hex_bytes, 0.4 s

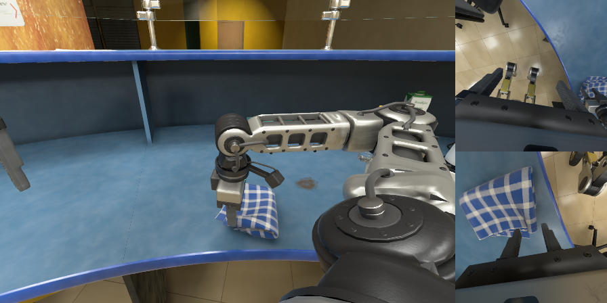R 15 346 363, 3 99 14, -19 14 -97, 42. L -276 136 146, 0 100 0, 58 0 81, 110. Camera 408, 0 46 89, 100 0 0

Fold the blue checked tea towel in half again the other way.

8315B37627678007FF9E5800800800800800800000
